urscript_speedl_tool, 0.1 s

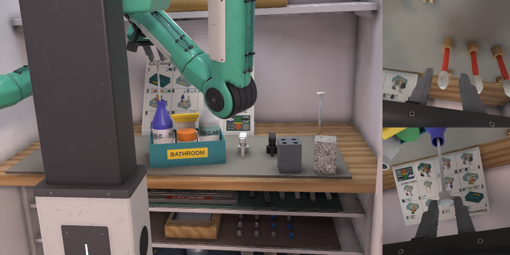R -112 161 1358, 15 74 65, -97 1 22, 24. L -332 343 1430, 9 90 42, -98 1 21, 40. Base. Camera 1287, -1 28 96, 100 5 0

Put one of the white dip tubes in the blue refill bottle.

speedl(in_tool([0.147, -0.005, 0.154, 0.00, 0.00, 0.00]), a=5) # right
rq_move(205) # right
speedl(in_tool([0.000, 0.000, 0.000, 0.00, 0.00, 0.00]), a=5) # left
rq_move(163) # left
set_base([0.000, 0.000, 0.00])
